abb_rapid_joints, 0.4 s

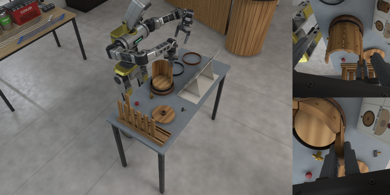R joints 103 5 -95 91 -79 85 -28, 391 61 268, 3 1 -100, 92 40 3, 11. L joints 93 71 -64 112 -58 106 124, 336 263 382, -11 -33 -94, 95 -31 0, 110. Torso joints 476. Base. Camera 1235 -1187 1499, -46 51 -73, 77 63 -6
T_ROB_R: MoveAbsJ [102.9,4.6,-95.4,90.6,-78.6,84.7,-28.2], vmax, fine, tool0;
T_ROB_R: g_MoveTo 10.9;
T_ROB_L: MoveAbsJ [93.4,70.8,-63.7,112.5,-58.2,106.3,123.9], vmax, fine, tool0;
T_ROB_L: g_MoveTo 110.0;
Set_torso [475.8];
Set_base [0.0,0.0,0.0];

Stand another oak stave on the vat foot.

T_ROB_R: MoveAbsJ [100.2,4.0,-97.8,91.1,-81.4,82.0,-27.3], vmax, fine, tool0;
T_ROB_R: g_MoveTo 0.4;
Set_base [-0.2,0.0,0.0];
